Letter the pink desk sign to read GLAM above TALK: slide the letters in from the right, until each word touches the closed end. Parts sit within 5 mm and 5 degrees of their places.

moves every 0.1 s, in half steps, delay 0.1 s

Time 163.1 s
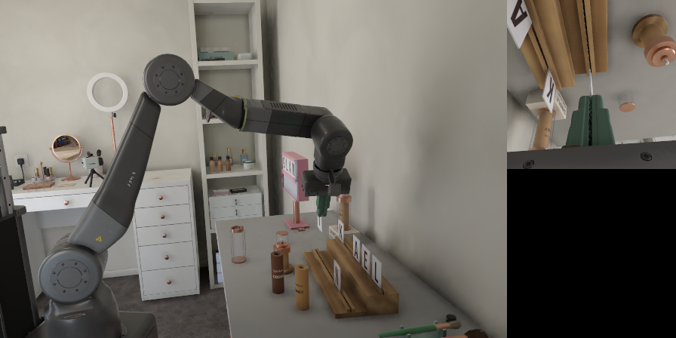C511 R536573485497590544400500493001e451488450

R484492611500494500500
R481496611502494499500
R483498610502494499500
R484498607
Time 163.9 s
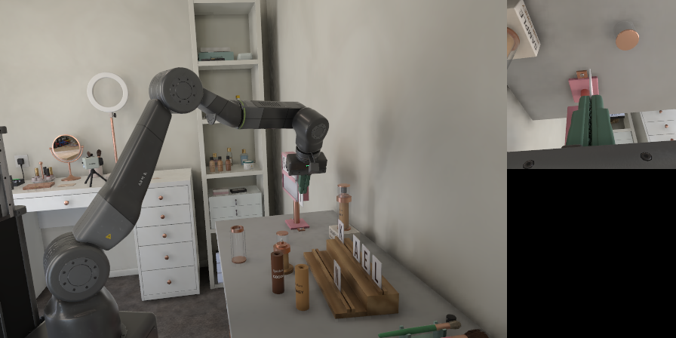C511 R531573529494590544401500486001e452494468

R495498512500500500500
hold
hold
hold
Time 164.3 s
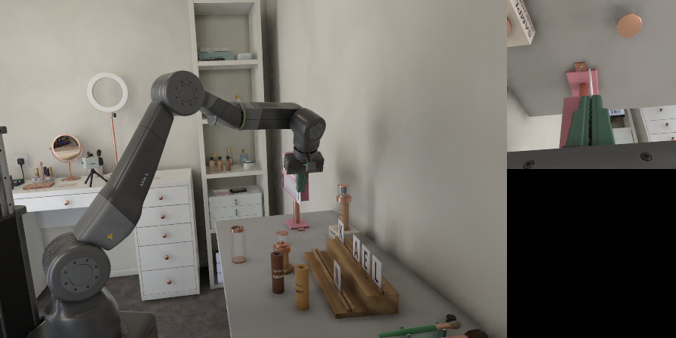C511 R530573532494590544401500486001e452495469

R499498505
R496498514
R494498522
R495498526
R495498526
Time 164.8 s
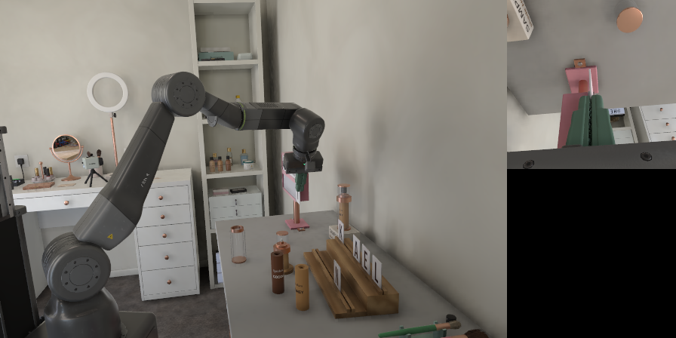C511 R530572536494590544401500486001e452496471

R495498526
R494498522
R495498515
hold
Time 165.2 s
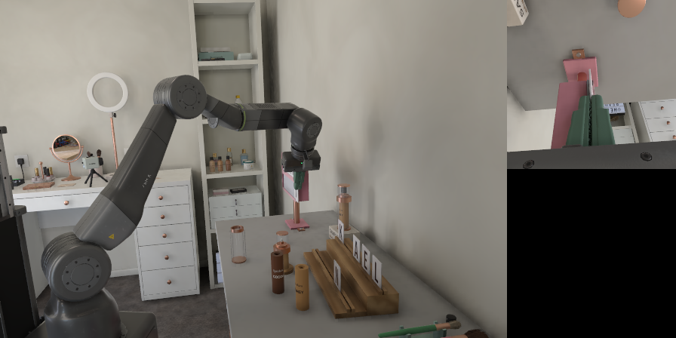C511 R529573541494590544401500486001e452497473

R498498501
hold
hold
R499498498500500500521
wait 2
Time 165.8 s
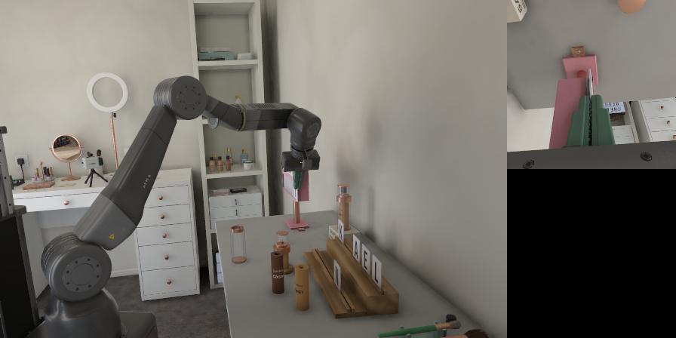C511 R529573542494590544401500486001e452497474

hold
R497496495
R500492479
R505488460
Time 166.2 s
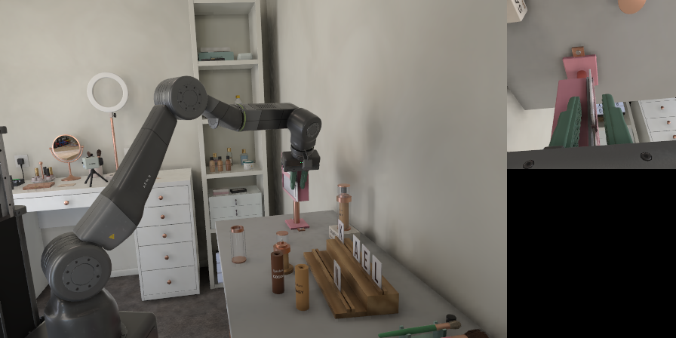C511 R529572541494590544401500486022e452497473

R511488431
R518492408
R526498394
R530506392500502500500
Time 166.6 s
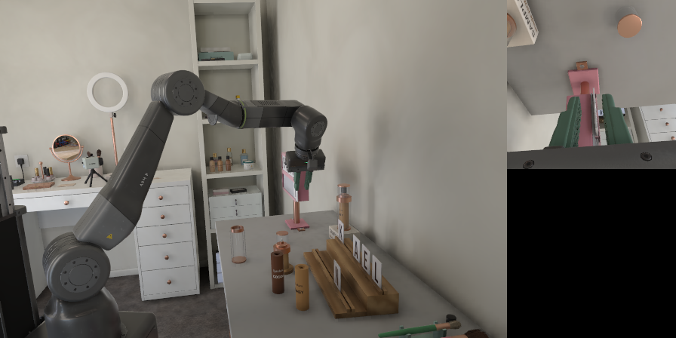C511 R533571525494590544401500487022e453494464

R530512392
R530514392500504500500
R531512391
R533512390499504498500
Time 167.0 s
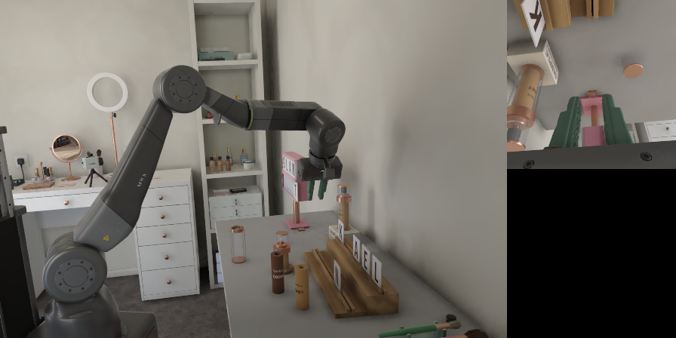C511 R540574503495589545401500489022e456493455

R533512390500506500500
R531514391
R532514393500504500500
R532512396
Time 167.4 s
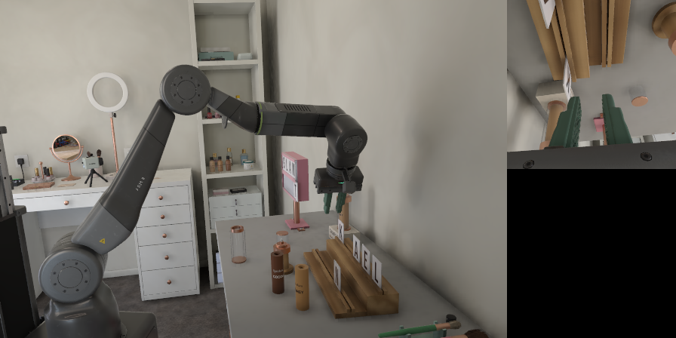C511 R547577479496589545400500492022e462495446

R531514398499502498500
R530520408500502500500
R524520435500502500500
R518516459
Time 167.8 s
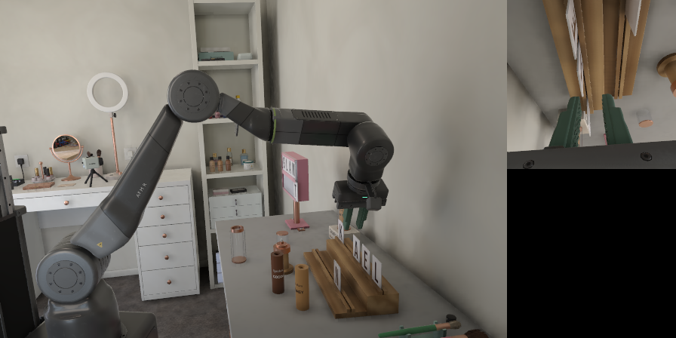C511 R554581459497589545400499494022e468499438

R508508482
hold
hold
hold
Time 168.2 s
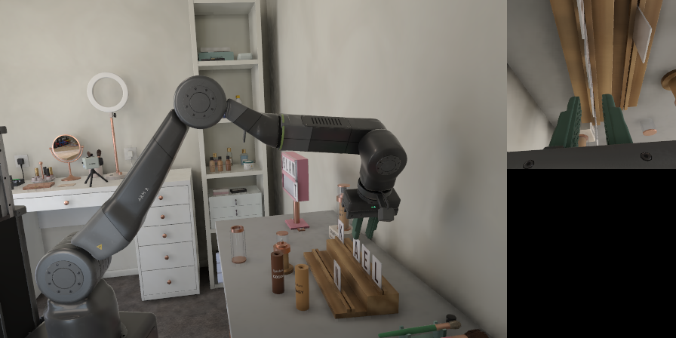C511 R556582455497589545400500494022e469500437

hold
hold
R498498501
hold
R498498501
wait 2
R499508505
R499520510
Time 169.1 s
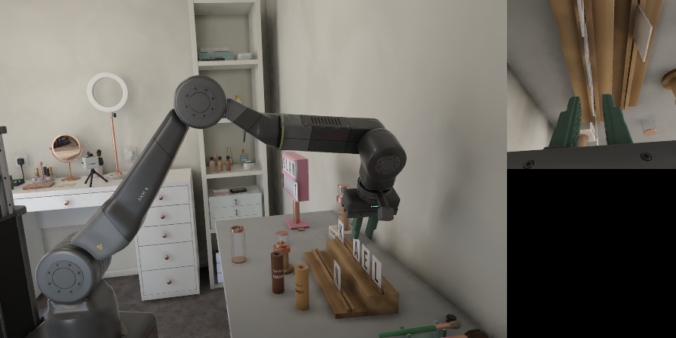C511 R556583456497589545400500494022e469500438

R497528515
R497530515
R496526514
R497520511
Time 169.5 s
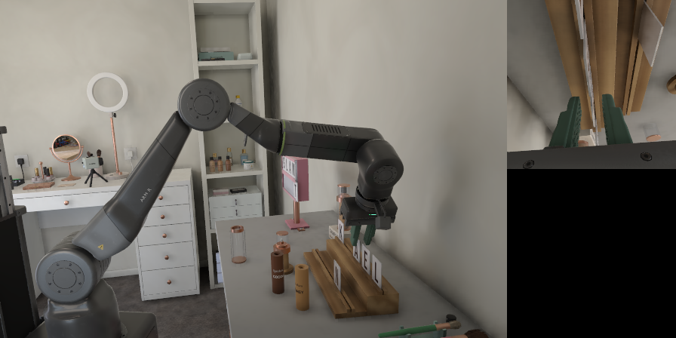C511 R556589459497589545400500494022e471502439

R497510506
hold
hold
R499498498502500499478
hold
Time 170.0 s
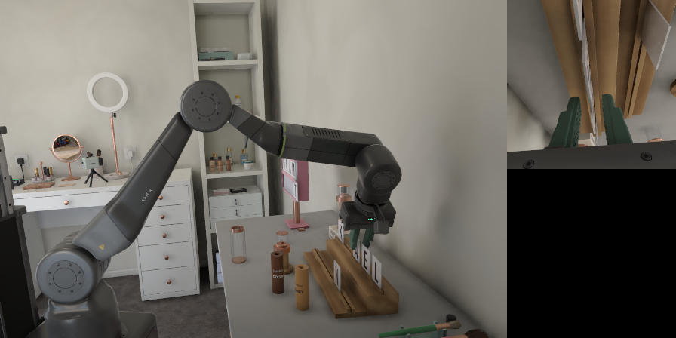C511 R556591460497589545400500494022e471502440

hold
hold
hold
hold
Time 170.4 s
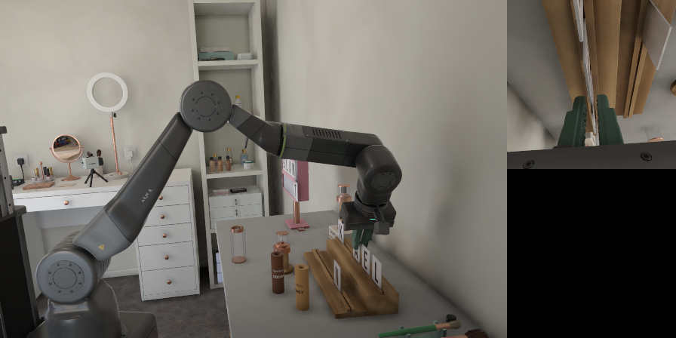C511 R556591460497589546400500494001e471502440

R497490499
R497472499
R496448505
R491426517
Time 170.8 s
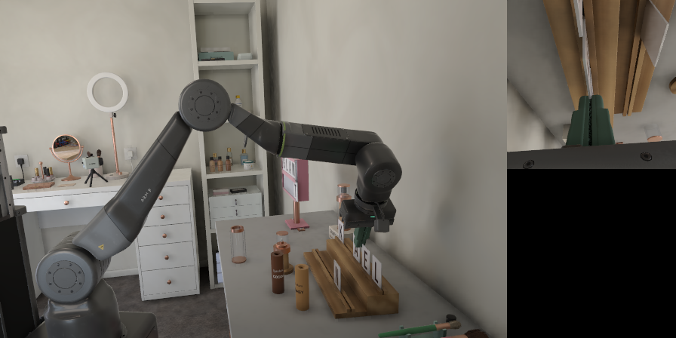C511 R556587460497589546400500494001e469501440

R486420539
R475434564
R468456584
R463478596500498500500
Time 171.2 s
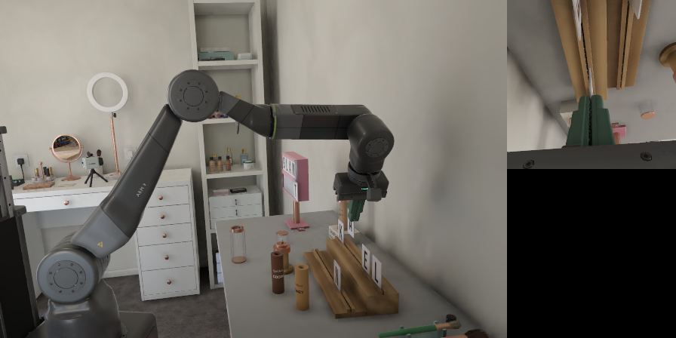C511 R552573470497589546400500494001e462495444

R464494600500496500500
R464500600500496500500
R461500599500496500500
R461500599500494500500
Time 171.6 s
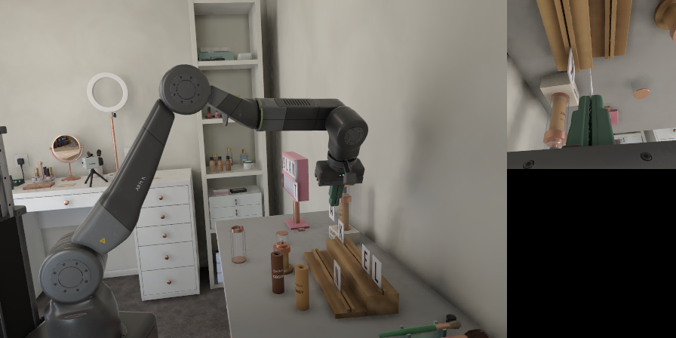C511 R545571492496589545400500491001e457493453

R461500599500494500500
R463500598502496499500
R463500596502496499500
R465500590
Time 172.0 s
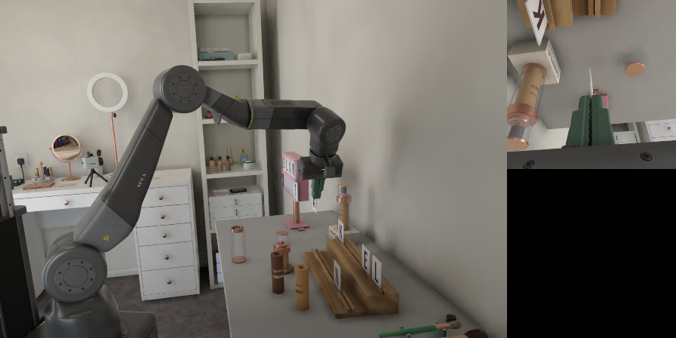C511 R537572514495589545401500488001e453493462

R471502573501498502500
R478500550
R486500527
hold
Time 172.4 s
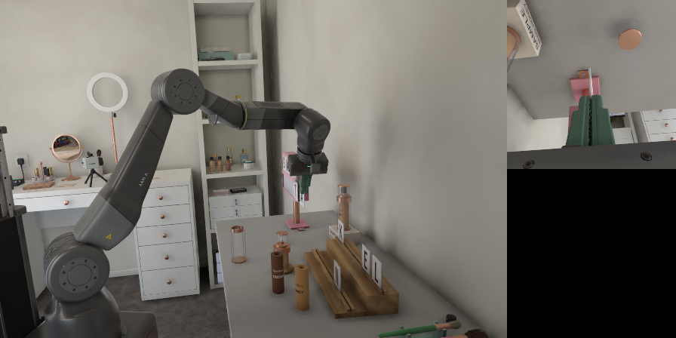C511 R531573528494589545401500487001e452494467

hold
hold
hold
hold
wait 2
